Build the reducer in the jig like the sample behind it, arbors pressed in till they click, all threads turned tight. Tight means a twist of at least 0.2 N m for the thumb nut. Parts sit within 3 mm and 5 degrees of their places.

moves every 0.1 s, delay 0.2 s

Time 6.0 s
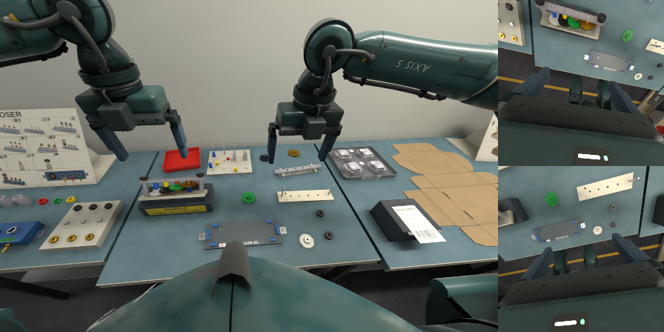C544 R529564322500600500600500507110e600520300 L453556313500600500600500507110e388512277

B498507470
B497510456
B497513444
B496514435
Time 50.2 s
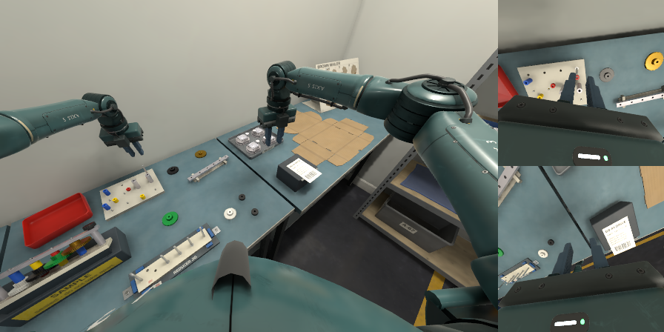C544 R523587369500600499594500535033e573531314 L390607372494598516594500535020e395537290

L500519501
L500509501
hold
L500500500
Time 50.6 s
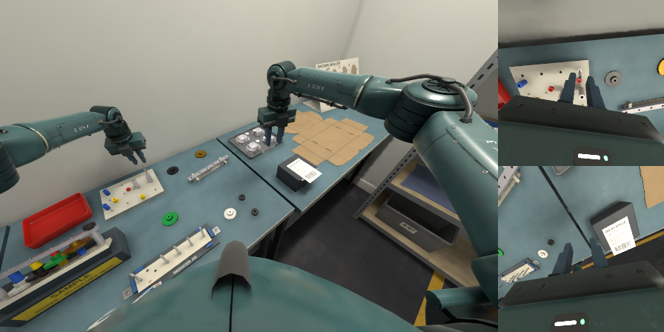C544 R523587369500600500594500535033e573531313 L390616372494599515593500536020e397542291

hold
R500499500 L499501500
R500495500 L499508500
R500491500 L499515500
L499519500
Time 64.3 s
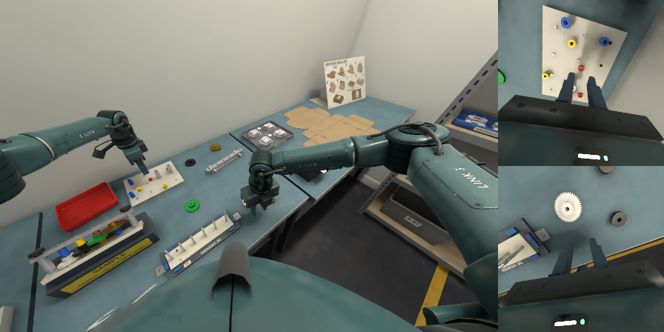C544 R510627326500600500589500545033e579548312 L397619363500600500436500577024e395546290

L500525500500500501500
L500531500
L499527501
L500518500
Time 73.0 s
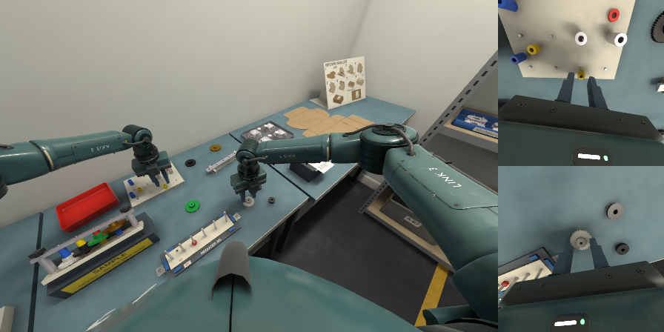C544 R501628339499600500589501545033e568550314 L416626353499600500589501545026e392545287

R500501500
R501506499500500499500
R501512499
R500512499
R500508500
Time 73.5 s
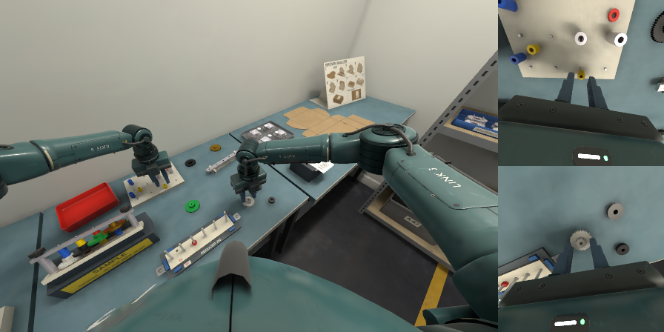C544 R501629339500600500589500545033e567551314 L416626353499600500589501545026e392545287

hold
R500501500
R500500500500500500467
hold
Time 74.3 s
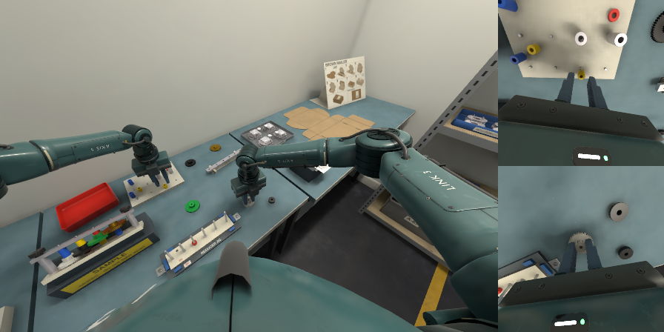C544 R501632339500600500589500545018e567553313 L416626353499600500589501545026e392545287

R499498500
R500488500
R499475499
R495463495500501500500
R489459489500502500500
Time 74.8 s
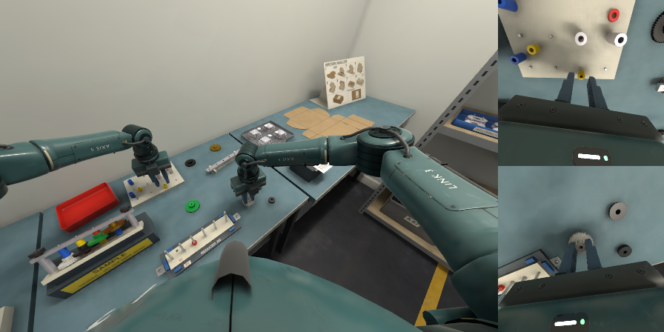C544 R501627339500600500589500545018e568550314 L416626353499600500589501545026e392545287

R479464480500503500500
R470473472499503500500
R465479467499503500500
R464482466500503500500
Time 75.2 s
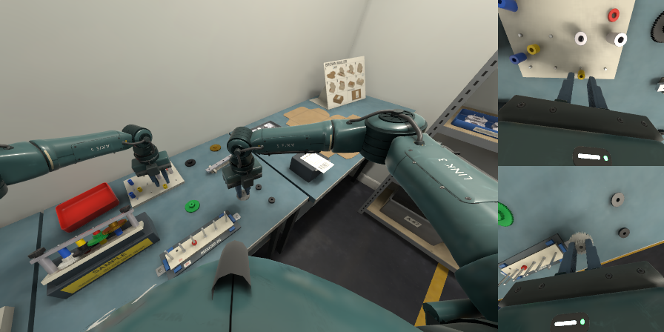C544 R493613331500600500591500541018e564543315 L416626353499600500589501545026e392545287

R463483465500503500500
R463484465500503500500
R464484465499503500500
R464483466500503500500
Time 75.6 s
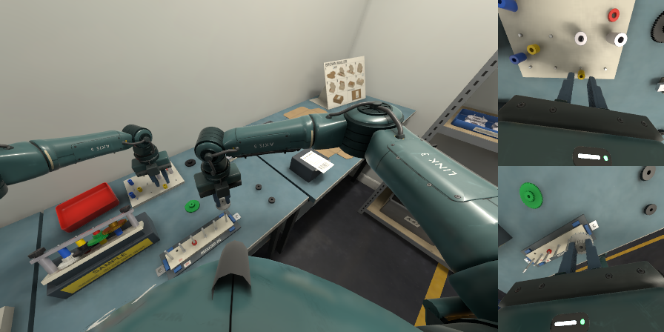C544 R478605317500600500593500537018e551540315 L416626353499600500589501545026e392545287

R463484466500503500500
R463486465
R464493466500503500500e461495488
R467503469500504500500e465498487
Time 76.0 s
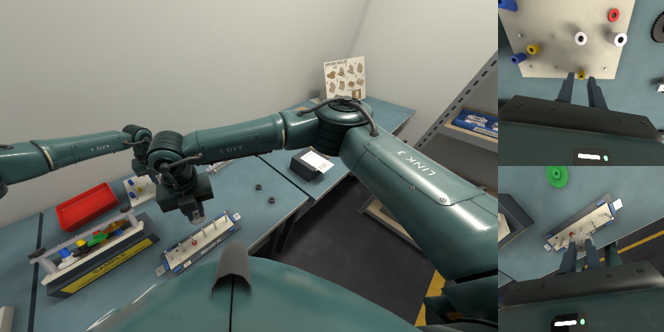C544 R462599302501600500594500534018e536537312 L416626353499600500589501545026e392545287

R479521480500503501500
R492535492
R500534500
R501524500
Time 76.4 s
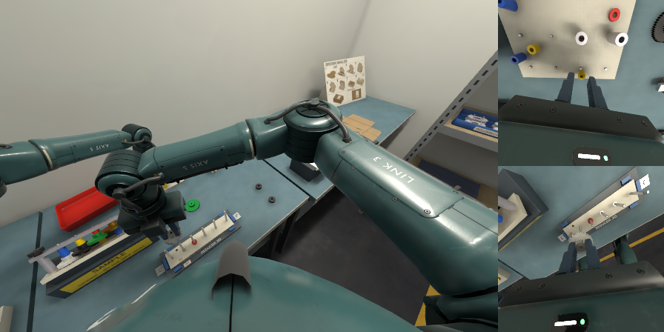C544 R453605293500600500595500530018e525539308 L416625353499600500589501545026e392544287

R500512500
hold
hold
hold
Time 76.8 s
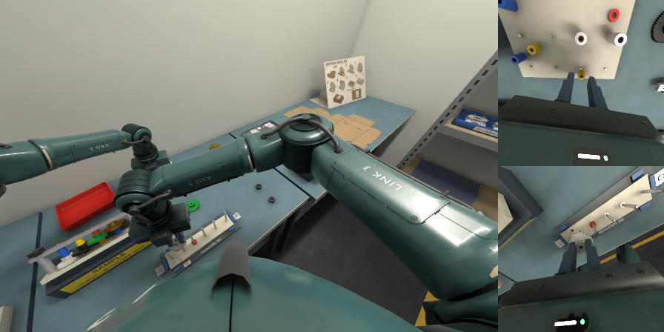C544 R453612293500600500595500530018e525543308 L416625353499600500589501545026e392544287

hold
R500502501
R500505501500499500500
R500506501500494500500
R500504500500488500500
R500503500500484500500
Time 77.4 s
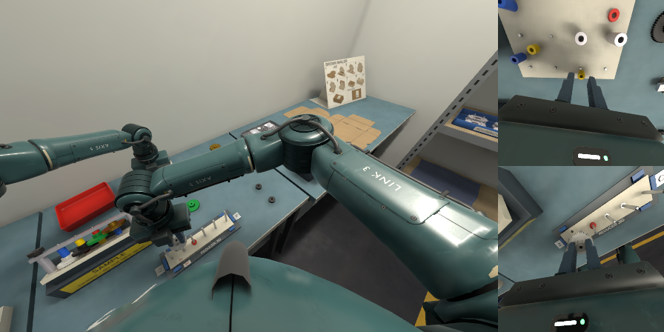C544 R453613294500600500595500531018e525543308 L416625353499600500589501545026e392544287

R500503500500483500500
R500503500500483500500
R500503500500485500500
R500502500500490500500
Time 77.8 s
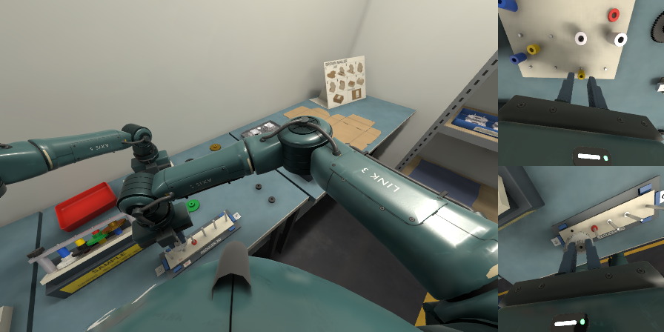C544 R453614294500600500586500552018e525544308 L416625353499600500589501545026e392544287

R500501500
hold
hold
R500511500 L501509500
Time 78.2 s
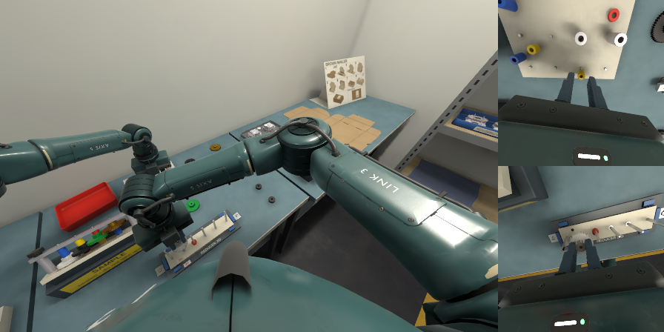C544 R453615294500600500579500562018e525544308 L416625353499600500589501545026e392544287

R500521500 L501516500501501499500
R500525500 L500516499
R500522500 L500508500500500500474
R500516500 L500503500
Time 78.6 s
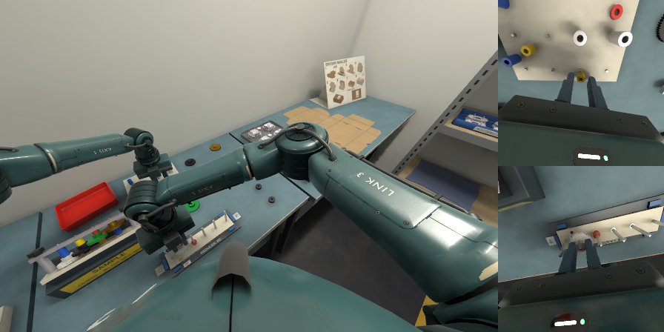C544 R453622294500600500579500562018e524548307 L416630353500600500590500545026e393547287

R500509500500500500510 L500501500500500500500
R500502500500500500508
R500496500
R500484500
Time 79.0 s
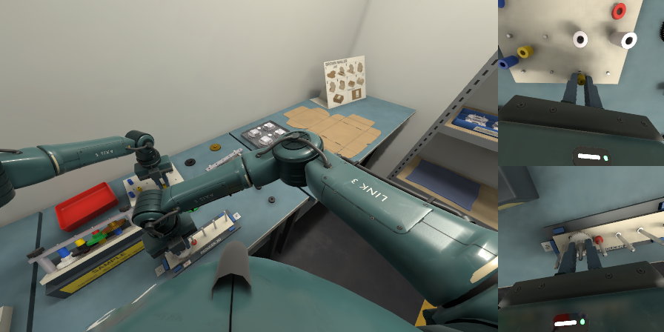C544 R453626294500600500579500562026e524550306 L416631353500600500589500545013e393547287

R501471501 L500499500
R503459504500502500500 L501491499500502500500
R509454510500503499500 L504482496500505500500
R520461522500504499500 L513475487500509500500
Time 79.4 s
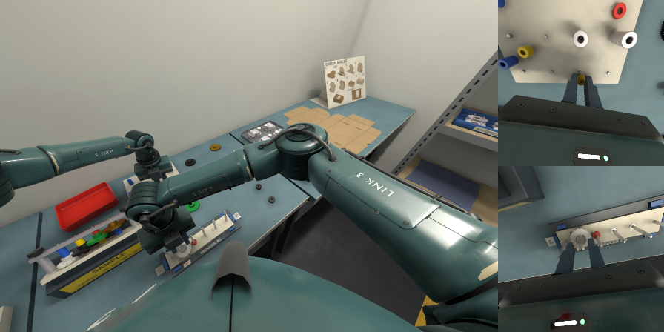C544 R454616294500600500579500561026e525544308 L416630353500600500590500544013e392547287

R531474533500504500500 L523473477500512500500
R537484540499504500500 L531475469500513500500
R539488541500504500500 L534479466500512500500
R538489541500504500500 L535482465499512500500e494487495
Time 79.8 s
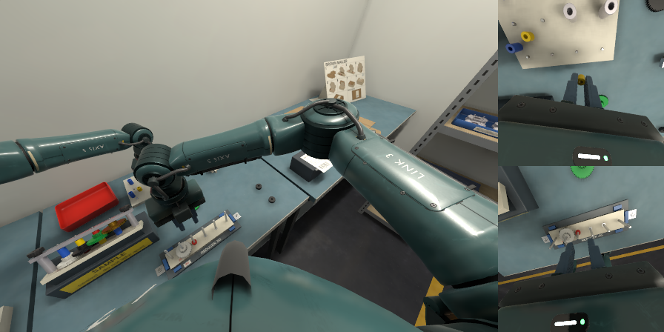C544 R465603306500600500583500556026e538537313 L425619345500600501596500530013e387541283

R538489542500505500500 L535482465499513500500
R539489542500505499500 L535482465499513500500
R539489542500504499500 L535482465499513500500
R538489541500504500500 L535482465499513500500
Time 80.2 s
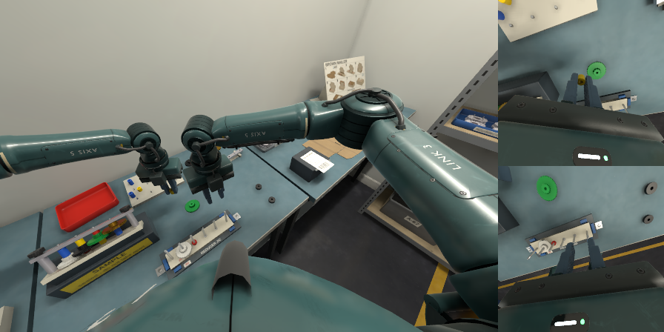C544 R481599324500600500586500551026e555534315 L439612330500600501599500512013e386536281

R538489542500505500500 L535482465500513500500
R539489542500505500500 L535483465500513499500
R539489542500505499500 L535484465499512499500e512490511
R539489541500504499500 L534490466499513500500e517491515
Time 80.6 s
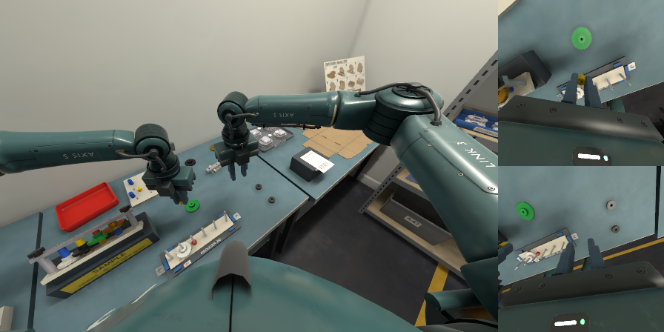C544 R497594341500600499589501545026e567533315 L454604315500600501600500493013e388533283

R538489541501504500500 L529500470499514500500
R538489541501505500500 L518517481500511500500
R536489540501505500500 L508530493500506500500
R530491534500504499500 L502530499500503499500
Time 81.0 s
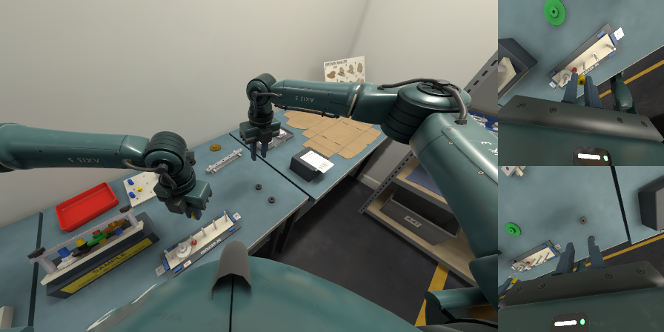C544 R513589358500600500592500539026e573532314 L466604304500600500597500475013e394533289

R523494525 L500522501
R512497513 L500512500
R504499504501501500500
L500500500
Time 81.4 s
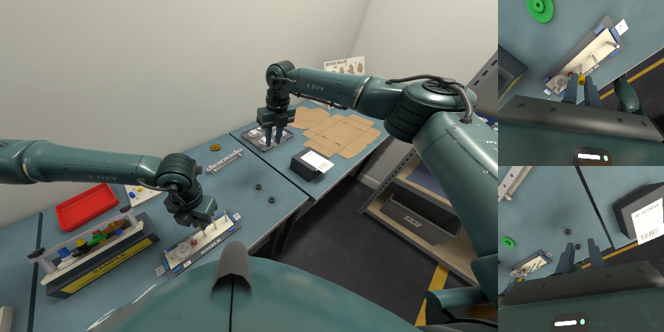C544 R523587369500600499593500536026e573531314 L466614303501600500596499473013e395538290

hold
hold
hold
L500502501500500501500
L500504502
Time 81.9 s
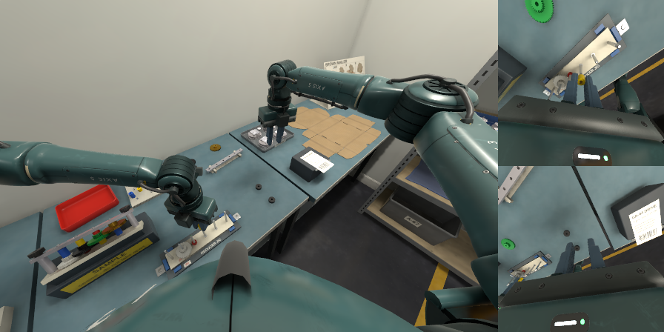C544 R523587369500600500594500535026e573531313 L466614303501600500596499473013e395538290

L500505502
L500504501500501500500
L500503500500506500500
L500503500500512500500
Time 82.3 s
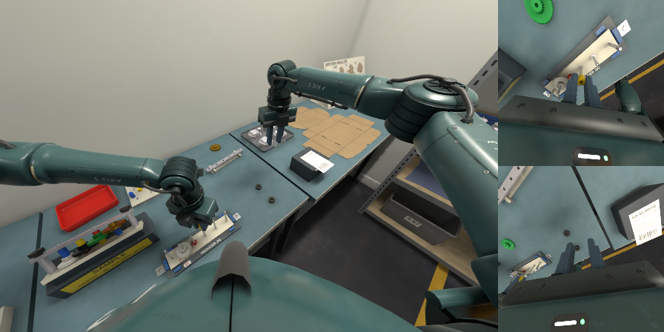C544 R523587369500600500594500535026e573531313 L466615304500600500596500472013e396539291

L500503500499516500500
L500503500499517500500
L500504500500516500500
L499505500500515500500
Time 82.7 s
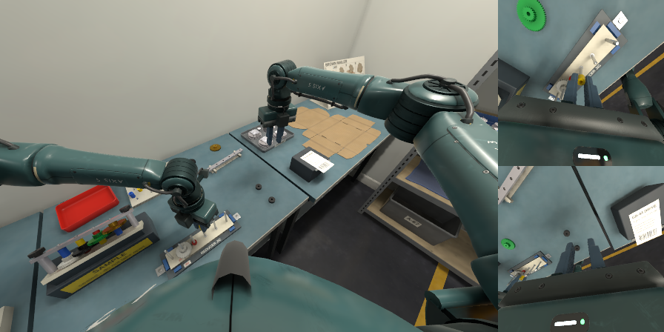C544 R523587369500600500594500535026e573531314 L466616304500600499588500453013e396539291

L499505500500510500500
hold
hold
R500499500 L500500500
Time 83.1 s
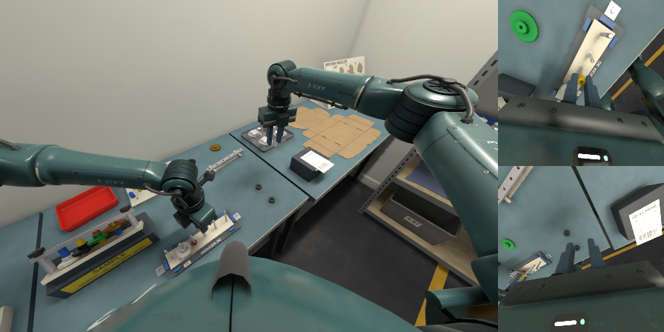C544 R523587369500600500594500535026e573531313 L466617304500600499581500441013e396539291

L500502500
L500511500
L500520500e505508503
L500524500
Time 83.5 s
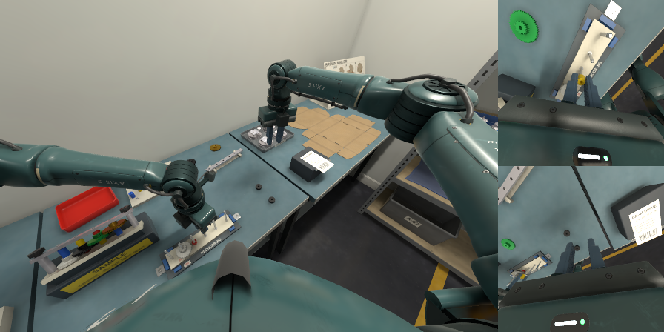C544 R523586369500600500594500535026e573531313 L466619304500600499581500441013e396540291

L500522500
L500516500
L500509501500500500510
L500502500500500500508
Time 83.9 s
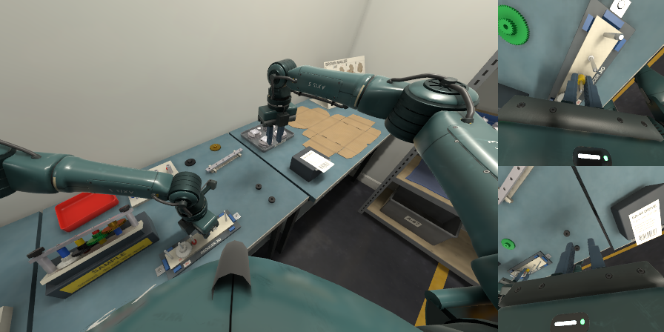C544 R523586369500600500594500535026e573531313 L466628304500600499581500441013e398544292

L500496500
L500484500
L500472501
L499462503501498499500
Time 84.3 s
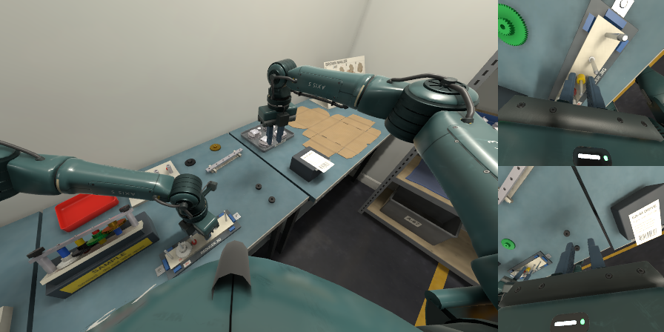C544 R523586369500600500594500535026e573531313 L466626304500600499581500441021e398543292

L497458509503495498512
L491468525504491498500
L485482542505489497500
L480493552505489497500e492495493
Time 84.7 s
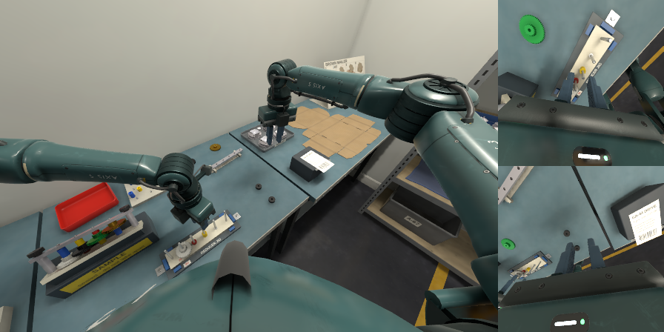C544 R523586369500600500594500535026e573531314 L465610309502600503585500447033e394535289

L479498554505490497500
L479500553506490498500
L479501553506490498500
L479501554506489498500
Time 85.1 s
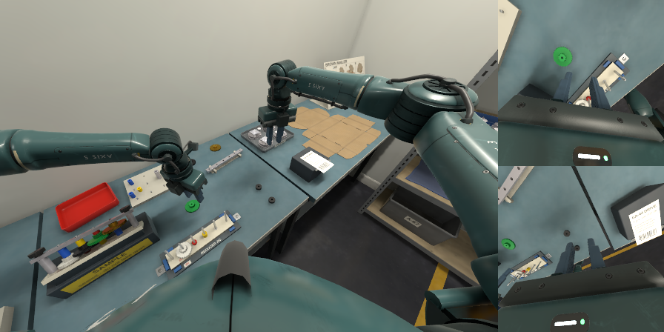C544 R523587369500600500594500535026e573531314 L456609330505599511592500460033e391535287

L480501554506489498500
L480500554507489498500
L479500554507489499500
L478500554507489499500
